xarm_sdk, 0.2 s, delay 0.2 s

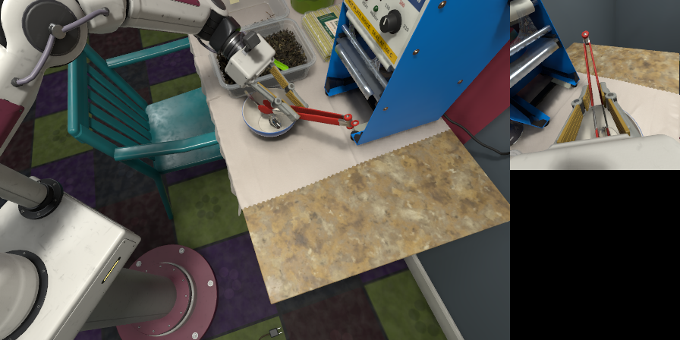R 326 611 124, 85 -16 -50, -18 -98 0, 23. Camera 464 226 638, -26 35 -90, 88 46 -8
arm.set_servo_cartesian([326.2, 611.3, 124.3, -179.9, -59.7, -10.5])
arm.set_gripper_position(137)

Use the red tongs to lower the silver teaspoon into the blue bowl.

arm.set_servo_cartesian([354.5, 602.9, 175.1, -181.8, -48.9, -7.2])
arm.set_gripper_position(134)
